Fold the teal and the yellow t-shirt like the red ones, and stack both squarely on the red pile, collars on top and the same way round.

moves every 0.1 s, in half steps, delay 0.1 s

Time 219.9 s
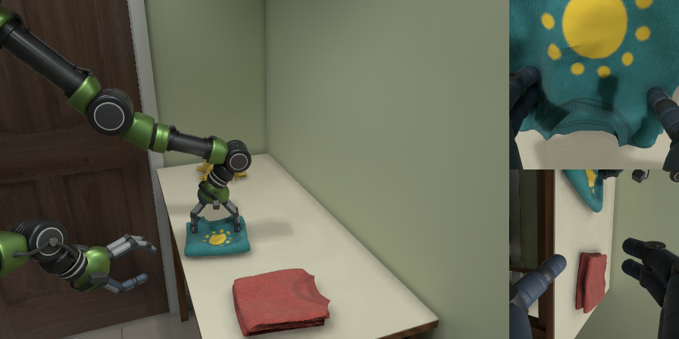C524 R435636430571534561526406522055t500463646i512536647m488535647e357576328 L467659503500600500400500493107t500563645i512439647m488437647e408565488

L500500484500538500500
L500502484500538500500
L502500482500538500500
L502500482500538500500
L501500480502538500500
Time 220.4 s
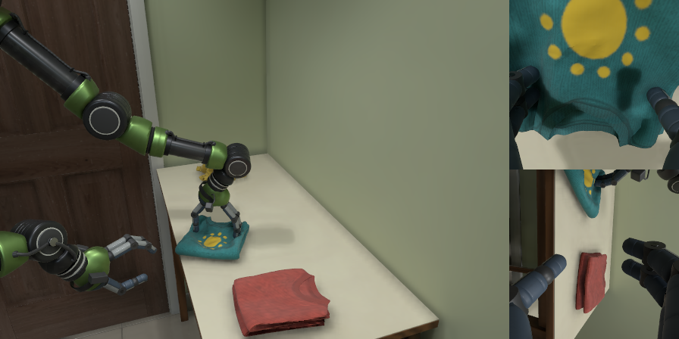C524 R435636430571534561526406522055t500463646i512536647m488535647e357576328 L467659500500600499402500521107t500563645i512439647m488437647e407566484

L499502480502538500500
L499502478500538500500
L499500476500538500500
L500500474500538500500
L498502473500538500500
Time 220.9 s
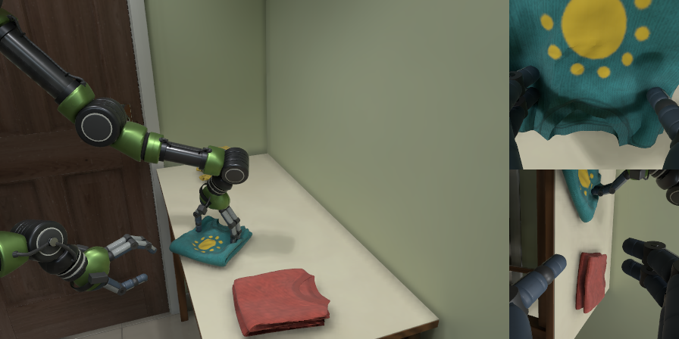C524 R435636430571534561526406522055t500463646i512536647m488535647e357576328 L468659496499600500412500548108t500563645i512439647m488437647e404569480

L498500471500538498500
L498502471500538498500
L498502469500538500500
L498500467500538500500
L497500463500538500500
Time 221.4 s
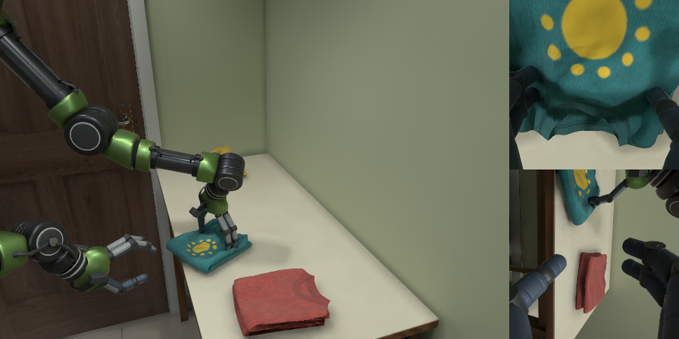C524 R435636430571534561526406522055t500463646i512536647m488535647e357576328 L468659490499600500429500570108t500563645i512440647m488437647e399573476

L495502461500538498500
L494502459500536498500
L494500459500534498500
L492500458500530500500
L488502458500524500500
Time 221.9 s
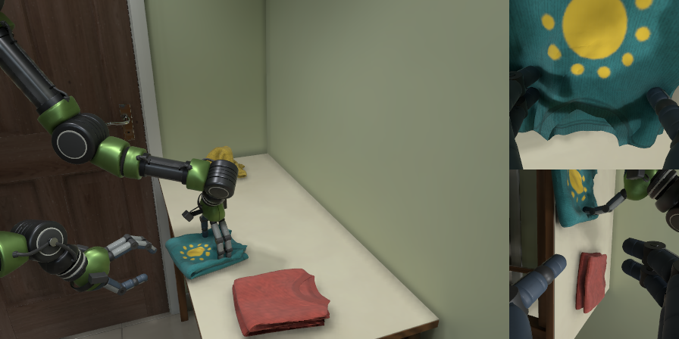C524 R435636430571534561526406522055t500463646i512536647m488535647e357576328 L467659481500600500451500587108t500563645i512440647m488437647e394577471

L486502456500520500500
L481502459500514500500
L483502463500512500500
L485502474
L488502482500504498500
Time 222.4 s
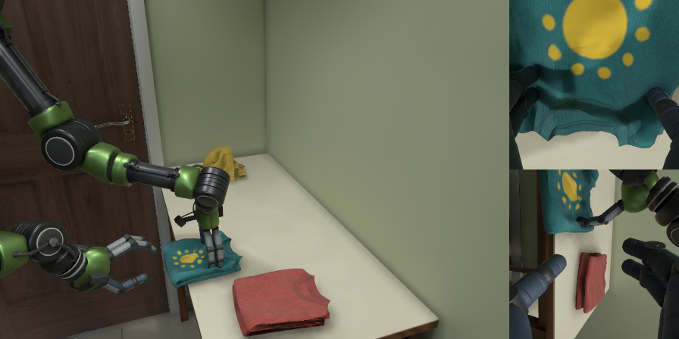C524 R435636430571534561526406522055t500463646i512536647m488535647e357576328 L464659473499600500464500593107t500563645i512440647m488437647e389579468

L493502491500502498500
hold
hold
L498500500
L498498500
L498494500
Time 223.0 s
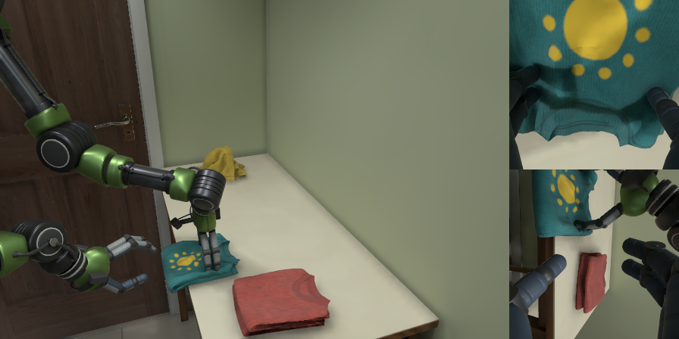C524 R435636430571534561526406522055t500463646i512536647m488535647e357576328 L463659470500600500467500594107t500563645i512440647m488437647e387580467

R498502500 L498488500498498498500t500501501i500498500m500499500
L496480499t500503500i500496499m500498499
R498504502 L496472501497496495500t500503500i500495500m500497500
R498506502 L494464501497494494500t500501500i500498500m500499500
R497508504 L494458501495494493500
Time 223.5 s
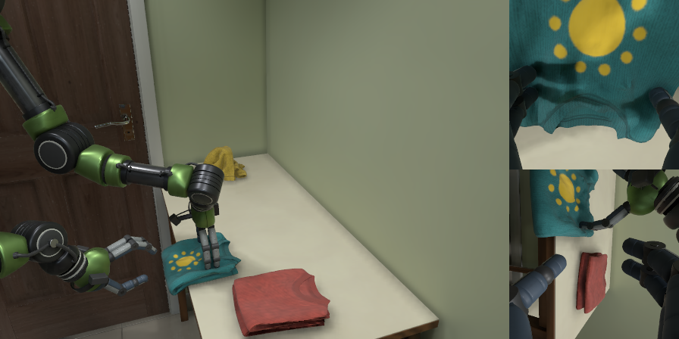C524 R435637430571534561526406522055t500463646i512536647m488535647e357576328 L463655470501600499465502594113t500566646i512436647m488435647e385581468

R495510503500500498500 L492456501493492493500t500497500i500503500m500504500
R495512503 L488458502489490488500t500494501i500504501m500504501
R495514503502498498500m500501500 L483462504486484482500t500498500i500502500m500502500
R497516506 L475468505483480477500t500497500i500502500m500502500
R495516505 L469470504481478475500t500490501i500508501m500509501
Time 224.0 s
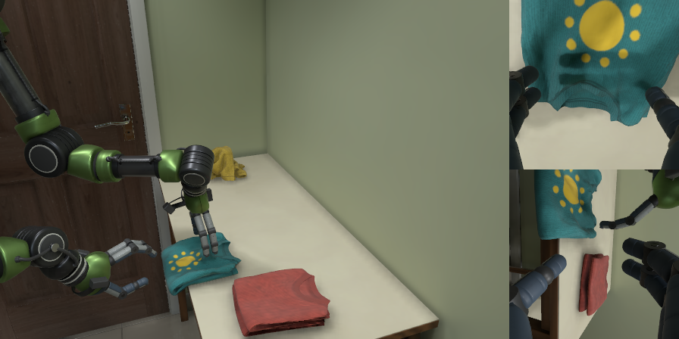C524 R434639431571533562525406522056t500463646i512536647m488536647e359577329 L461646470511599492458512590106t500562646i512439647m488439647e378584470

R495516507502500498500 L461472505479478475500t500497499i500503499m500504499
R495518507t500499500i500501500m500501500 L455474506479476473500t500497499i500503499m500503499
R495520509 L451478505479476473500i500502499m500502499
R495520509500498498500 L447480505479476473500t500494500i500503500m500504500
R493520509 L447484505479478473500t500485501i500511501m500512501
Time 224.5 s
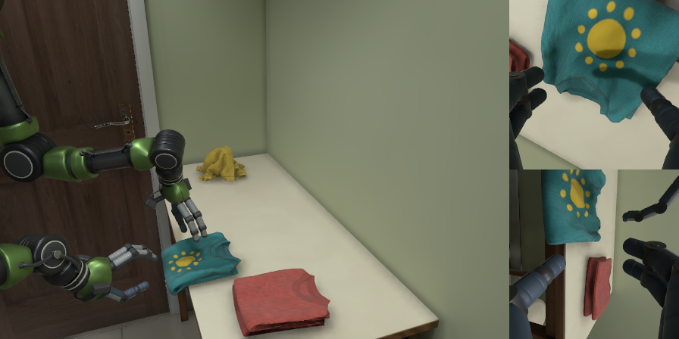C524 R434643432571532562524405521057t500463646i512536646m488536646e360578330 L453641471532593482448534578094t500556645i512445647m488445646e360588473

R493520509501498496500 L447488505479476473500t500496500i500505500m500505500
R492520511 L449492503478476473500t500498500i500501500m500502500
R494518511502500498500 L449498501478476473500i500502499m500500499
R496518512502500498500 L449502501478476473500m500501500
R494520513t500499500i500501500m500501500 L447506501479476473500t500498500i500503500m500503500
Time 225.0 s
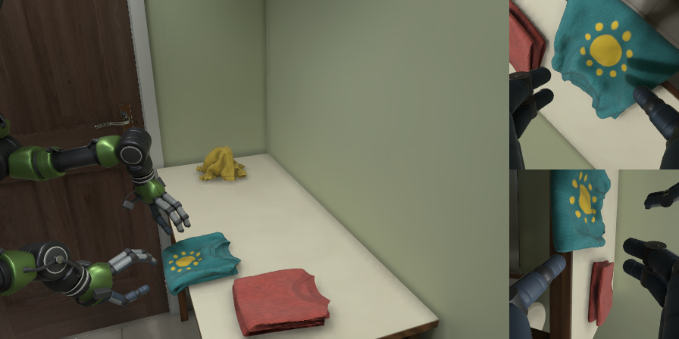C524 R433648435571530563522405520057t500462646i512536646m488536646e364579331 L443639472554580475444556561080t500548646i512451647m488452646e338589474

R494520513 L448508499479476473500
R494520515502498498500 L446512497480476471500t500492499i500505500m500506500
R494520515 L448516497478476471500t500498500i500502500m500502500
R494520515t500499500i500501500m500501500 L450518497478476471500t500491499i500509500m500508500
R494520515500500498500 L454520498478476473500t500499500i500503500m500502500
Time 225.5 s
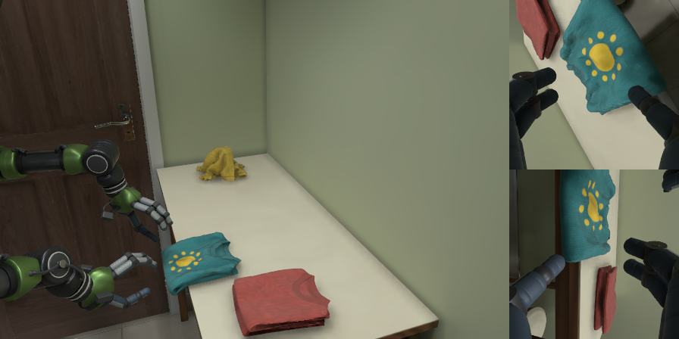C524 R432652438571528564521404519058t500462646i512537646m488537646e367581333 L432641471574563475449576541070t500543645i512455647m488456647e316584472

R494518515500500498500 L458522498479476473500t500495500i500504500m500504500
R496518516 L464522499479476473500t500501500i500501500m500501500
R496516514502498498500 L470524500481476475500t500499500
R496514514 L474530500483480477500t500501500i500501500
R496512514 L480536499484484482500t500499500
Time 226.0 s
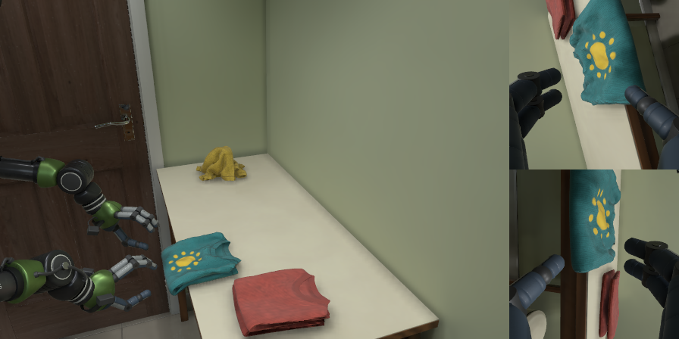C524 R431656441571527565520404518060t500461646i512538646m488538646e370583336 L424645471588543482460590519063t500540645i512460647m488460647e302578470

R496512514 L484542500486486484500t500500501i500501500m500501500
R498512512 L486546500488486484500t500499500
R499510510 L490546499490488486500i500501500
R499506508 L492542499491490489500m500501500
R499504508 L496534499493492491500i500501500
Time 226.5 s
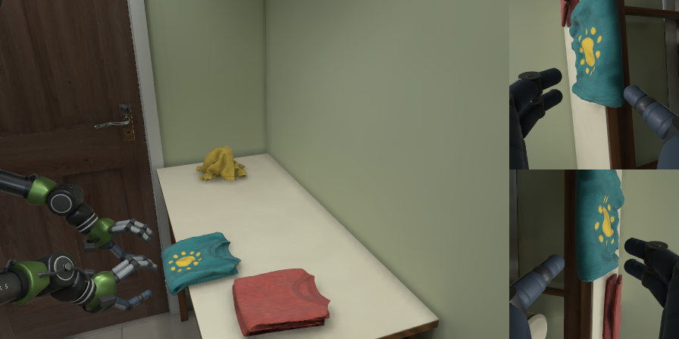C524 R430659444571526565519404518060t500461646i512538646m488538646e372584339 L421654471595530488470595507061t500539645i512461647m488461647e299577470

R499504506 L496528499495494493500t500501500
L498520500497496495500
L500514500
hold
hold
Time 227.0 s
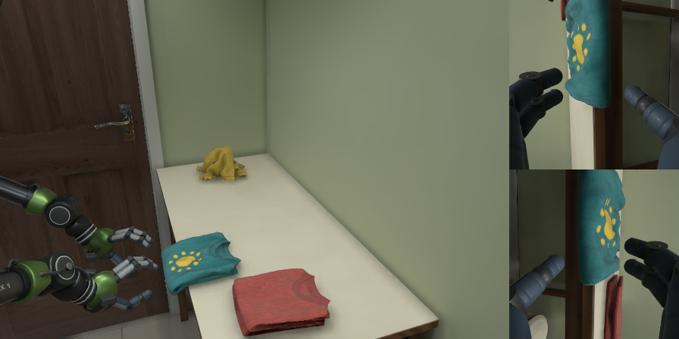C524 R430659445571526565519404518060t500461646i512538646m488538646e373584340 L421659471596526491474597502061t500539645i512461647m488461647e301578471

hold
R504506501 L504504501
R510510501500500498500t500499500i500501500m500501500 L510510503
R520518503 L521516507
R529520506 L529520508
R535518507 L537516509
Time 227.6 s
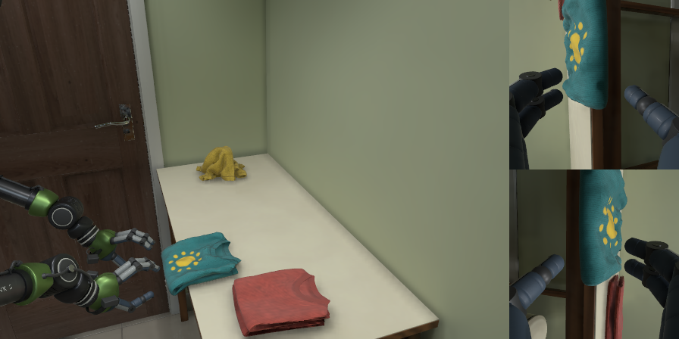C524 R431661445571526565519403518060t500461646i512538646m488538646e372585342 L422661472596526491474596503061t500539645i512461647m488461647e304579471

R539512509 L537512511
R541506510 L541506514
R541504512 L541504514
R543502512 L542502514
R542500514 L541502512
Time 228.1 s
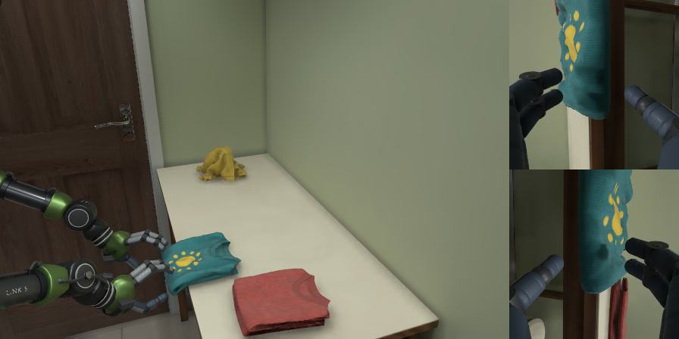C524 R440664447571526565519403518061t500460646i512538646m488538646e371586348 L431664474596526491474597503061t500539645i512461647m488461647e312583470

R537502511 L535500511
R527500510 L527500508
hold
hold
R500500500 L500498500
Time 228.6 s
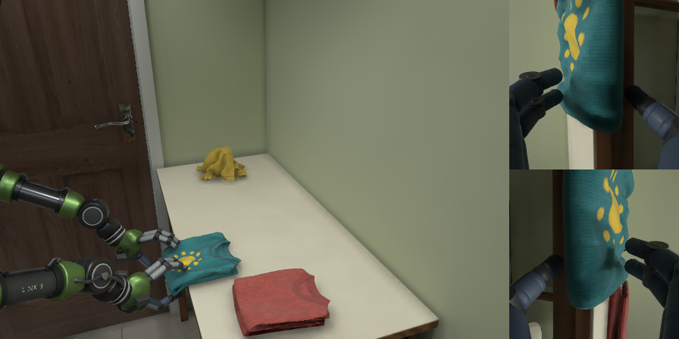C524 R447664449571526565519403518061t500460646i512538646m488538646e371587354 L438664477596526491474596502061t500539645i512461647m488461647e318585470

hold
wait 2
Rt500504499i500497500m500497500 Lt500496500i500503500m500503500
Rt500502500i500498500m500498500 Lt500498500
Rt500505500i500496500m500496500 Lt500495500i500504500m500504500
Rt500503500 Lt500497500i500503500m500503500
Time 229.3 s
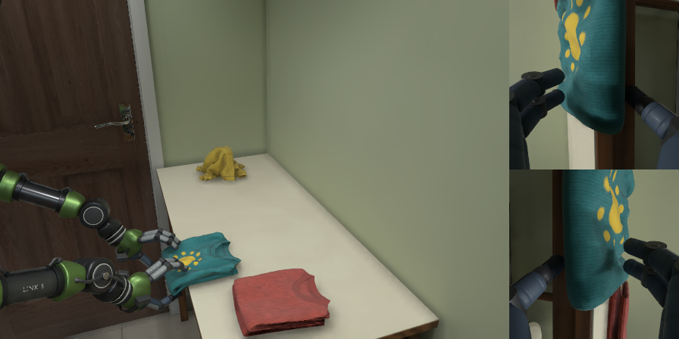C524 R447664449571526565519403518057t500463645i512537646m488537646e372588354 L438664477596526491474596503057t500537645i512463647m488463647e318585470

Rt500503500 Lt500497500
R500498500t500507499i500494500m500494500 Lt500493499i500506499m500506499
Rt500501500i500499500m500499500 Lt500499500i500501500m500501500
Rt500505499i500496499m500496499 Lt500494499i500505499m500505499
Rt500499500i500499500m500499500 Lt500500501i500501500m500501500
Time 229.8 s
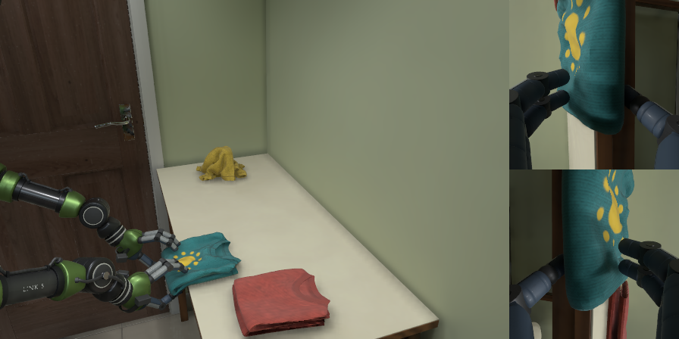C524 R447664449571526565519403518045t500469645i512531646m488531646e372588354 L438664477596526491474596503044t500530645i512469646m488469646e318585470

Rt500504500i500497500m500497500 Lt500497500i500503500m500503500
Rt500502501 L500498500t500492498i500506499m500506499
R498498500t500503500i500498500 Lt500487496i500510498m500510498
Rt500508498i500494499m500494499 Lt500488497i500510498m500510498
Rt500501500i500499500m500499500 Lt500492498i500508499m500508499
Rt500504500i500496500m500496500 Lt500495500i500506500m500506500
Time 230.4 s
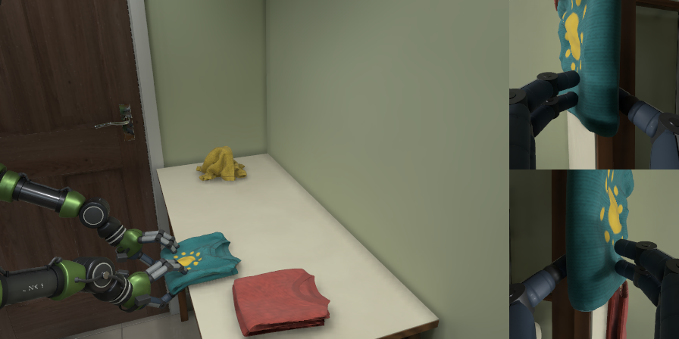C524 R447664449571526565519403518035t500475644i512527646m488527646e372588354 L438664477596526491474596503022t500518642i512479644m488479644e318585470

Rt500499501i500500501m500500501 Lt500499501i500502501m500502501
Rt500505499i500496499m500496499 Lt500501502
Rt500510497i500492498m500492498
Rt500512497i500490498m500490498 Lt500502502i500499501m500499501
Rt500509497 Lt500504502i500497501m500497501
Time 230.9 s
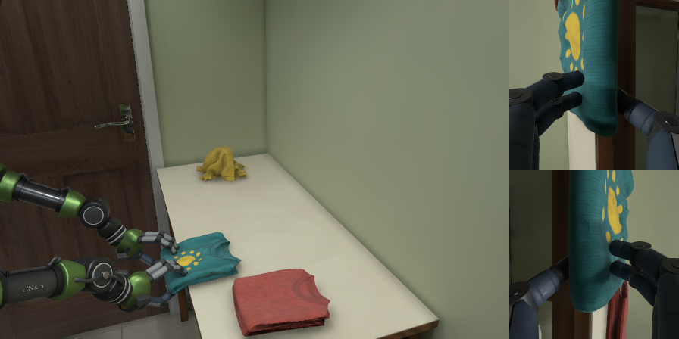C524 R447664449571526565519403518022t500482643i512521645m488521645e372588354 L438664477596526491474596503018t500517644i512482645m488481645e318585470

Rt500507498i500494499m500493499 Lt500500501i500501500m500501500
Rt500505499i500495499m500494499 Lt500495498i500504499m500504499
R500498498t500504499i500495499 Lt500490496i500508498m500508498
Rt500504499i500495499m500495499 L498498500t500489496i500509498m500509498
hold
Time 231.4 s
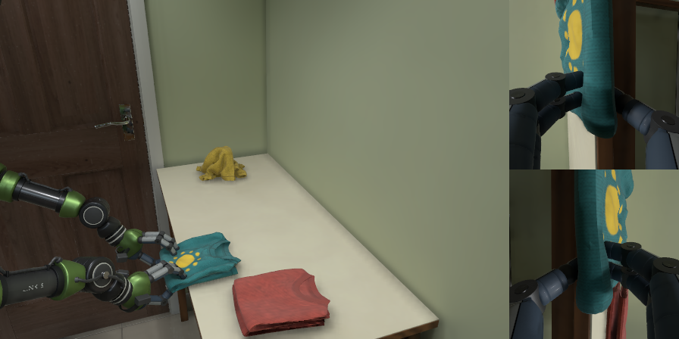C524 R447664449571526565519403518007t500490641i512514644m488514644e372588354 L438664477596526491474596503010t500512642i512486645m488485645e318585470

Rt500504500m500495499 Lt500495498i500506498m500506498
Ri500496499 Lt500495498m500507498
Rt500504499i500495499m500494498 Lt500495499
Rt500505499i500494499
R498498500m500493498 Li500506498
Lt500494498i500507498m500507498
Rt500506498i500493498m500492498
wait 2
Ri500492497m500492497 Lm500508498
Rt500507497
Li500508498m500508497
Lt500493498
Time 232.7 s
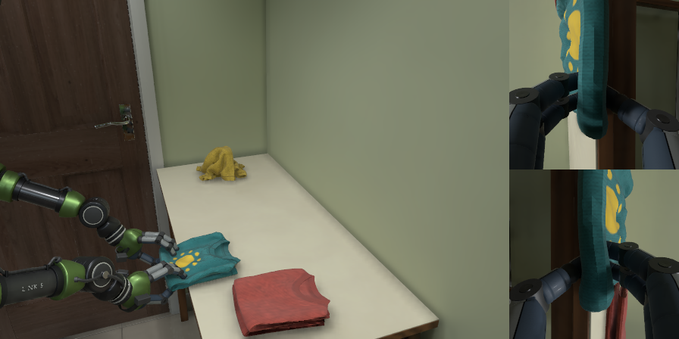C524 R447663449571526565519403518004t500492643i512512646m488513646e371587354 L438663477596526491474597503005t500509643i512488646m488487646e318585470

Lm500508497
Lt500493497i500508497
Lt500492497i500509497m500509497
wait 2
R500496500502500500500 L500494500500498498500
R500490500 L500488500
R500478500502500498500 L500478498499500496500
R500468500503500496500 L500468500499500496500
R500456498505500495500m500492497 L500454500499500494500m500510497
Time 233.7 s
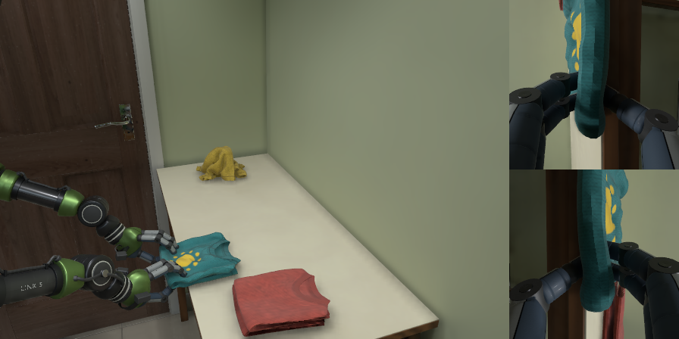C524 R447661449571525566518403517004t500492642i512512646m488513646e371587353 L438661477596525491475597502004t500508643i512488646m488487646e317584470

R500446498507500495500 L502444500499500492500
R502440498507500495500 L502440500499500490500i500510496
R504436501505500495500 L506438501
R508436501505500495500 L508438501499500492500t500492496
R514436504505500495500 L514436502499500492500
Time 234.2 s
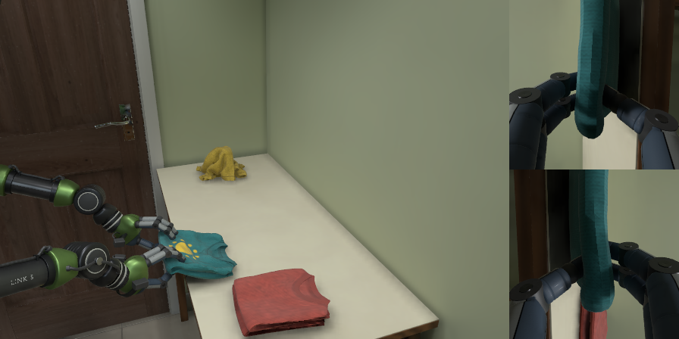C524 R448649449572520567515402513004t500492642i512513646m488513646e368586349 L439649477598520491480598501004t500508643i512488646m488488647e312583468

R518438504505500495500 L516438504
R520440505505500495500 L520438505501500494500
R522440505505500495500 L520440505501500494500
R522440505505500495500 L522440505499500492500m500509496
R524440505 L524440505
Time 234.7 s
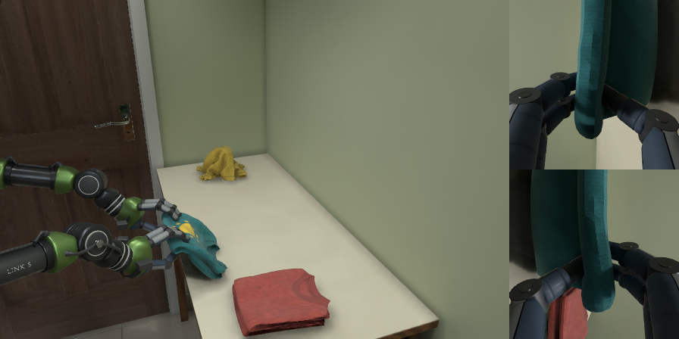C524 R452636450573515567511401510004t500492642i512513646m488513646e366585347 L443636478598515491485599501004t500508643i512488646m488488647e310582468

R524442505503500496500 L525442506t500492497
R527442506503500496500t500506498 L527442506501500496500
R530444504 L529444506501500496500
R532446504503500496500 L531444506
R532448504 L533446507501500496500
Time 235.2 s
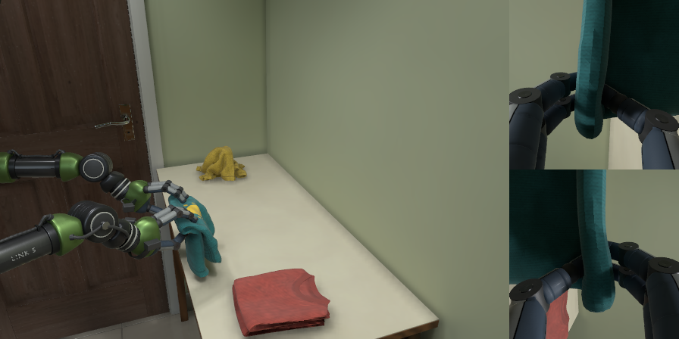C524 R458623452573512568509401508004t500492643i512513646m488513646e365586349 L449623479599512491488599501004t500508643i512488646m488488647e312583468

R529454506 L530454504
R525462506502500498500 L526462504
R520472505m500492497 L518472502498500498500
R512482502 L512480502
R506490499
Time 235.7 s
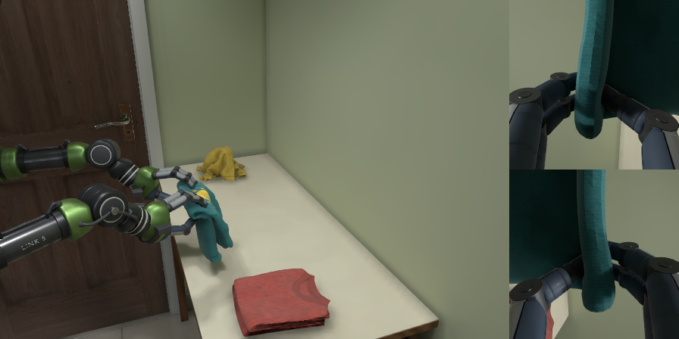C524 R464615453573510568508401507004t500492643i512513646m488513646e366587353 L455614480599510491490599501004t500508643i512488646m488488647e316584469

L502496500
hold
R498498500
hold
hold
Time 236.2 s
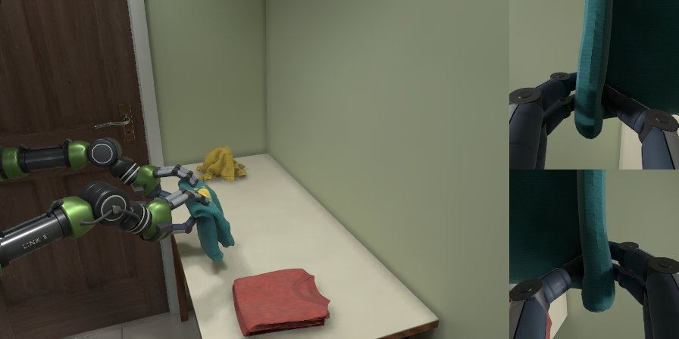C524 R464614453573510568508401507004t500492643i512513646m488513646e366587353 L455614480599510491490600500004t500508643i512487646m488488647e317585469

hold
hold
hold
R500498498 L500498498
R503498496 L503496496
